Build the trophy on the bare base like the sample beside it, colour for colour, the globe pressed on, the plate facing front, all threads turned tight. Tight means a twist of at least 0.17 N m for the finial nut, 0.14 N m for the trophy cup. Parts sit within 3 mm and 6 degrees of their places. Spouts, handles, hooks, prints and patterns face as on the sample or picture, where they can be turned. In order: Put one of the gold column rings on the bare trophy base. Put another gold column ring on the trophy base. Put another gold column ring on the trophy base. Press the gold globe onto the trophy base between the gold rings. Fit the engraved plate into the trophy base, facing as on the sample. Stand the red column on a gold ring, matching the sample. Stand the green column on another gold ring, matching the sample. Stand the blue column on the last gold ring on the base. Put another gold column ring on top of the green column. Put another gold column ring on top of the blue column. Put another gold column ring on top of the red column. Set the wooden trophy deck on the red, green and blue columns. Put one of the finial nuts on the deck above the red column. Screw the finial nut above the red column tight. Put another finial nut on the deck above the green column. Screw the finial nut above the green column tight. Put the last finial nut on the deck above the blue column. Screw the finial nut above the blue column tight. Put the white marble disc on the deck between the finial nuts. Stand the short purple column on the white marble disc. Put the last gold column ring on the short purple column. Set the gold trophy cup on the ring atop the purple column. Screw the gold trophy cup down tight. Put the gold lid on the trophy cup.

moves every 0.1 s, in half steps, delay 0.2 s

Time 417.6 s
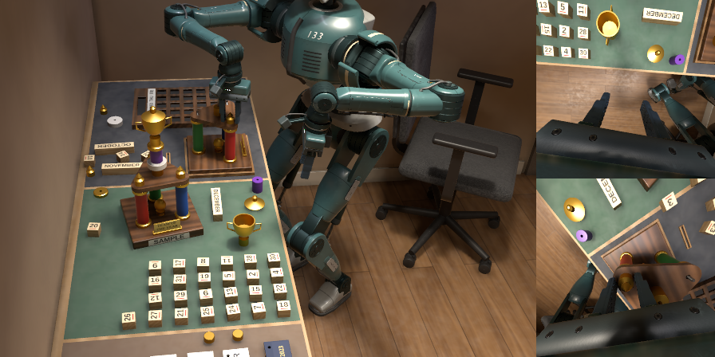C537 R484760661502600500400502502031e441711723 L535754593485599499501501600054e617703600

R499500502498390501500
R500502500498388501500
R500502500498390499500
R500500500500390500500
R500498500500390500500
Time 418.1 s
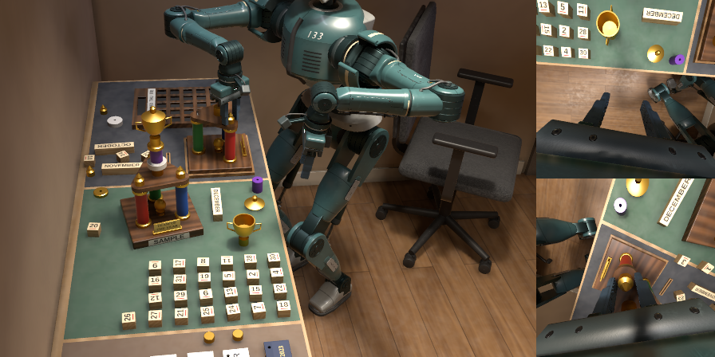C537 R484760661502600499445501417031e441713723 L535754593485599500501501600054e617703600

R500500500498406499489
R500500500498480499500
R500500500500560500500
R500500500502602501500
R500500500502610501500e500490500
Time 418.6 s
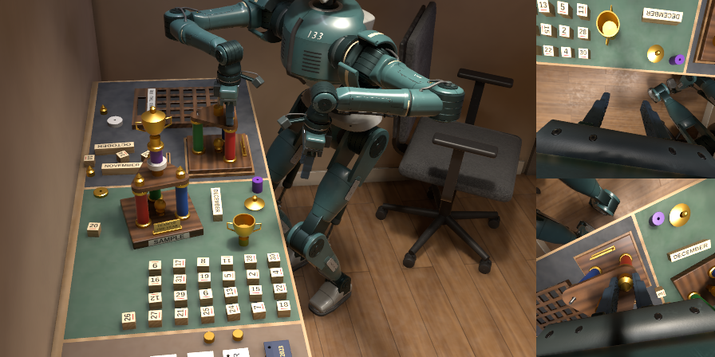C537 R484760661503600499480500402024e441714723 L535754594485599500501501600054e617703600

R500500500502610499495
R500500500502610499500
R500500500502610499500
R500500500502610499500
R500500500502610499500
